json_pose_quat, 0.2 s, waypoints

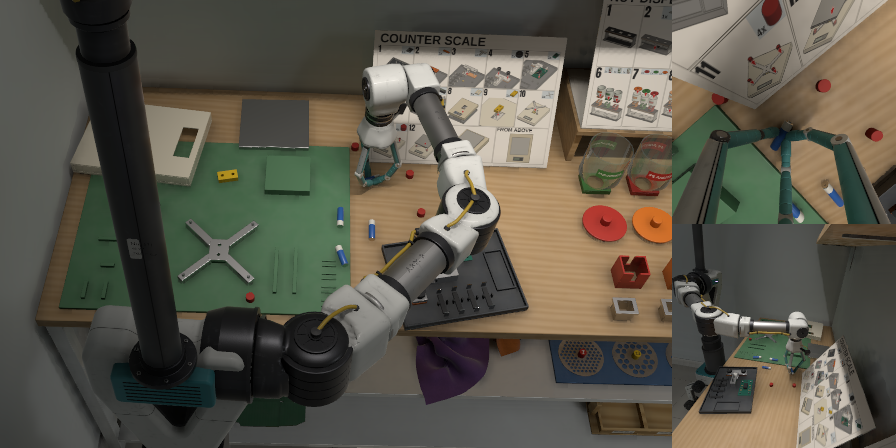R 687 -301 792, 0 0 -100, -91 -41 0, 7, tips 0 -15 198, 4 6 196, -5 6 196. Base. Camera -440 -217 2161, 59 -1 -81, 5 -100 5
{"arm": {"position": [0.687, -0.301, 0.792], "rotation": [0.000, 0.839, -0.544, -0.001], "gripper": 0.007, "thumb": [0.000, -0.015, 0.198], "index": [0.004, 0.006, 0.196], "middle": [-0.005, 0.006, 0.196]}, "base": [0.000, 0.000, 0.000]}

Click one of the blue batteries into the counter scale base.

{"arm": {"position": [0.687, -0.301, 0.795], "gripper": 0.023, "thumb": [0.000, 0.011, 0.188], "index": [-0.019, -0.011, 0.183], "middle": [0.018, -0.011, 0.183]}}
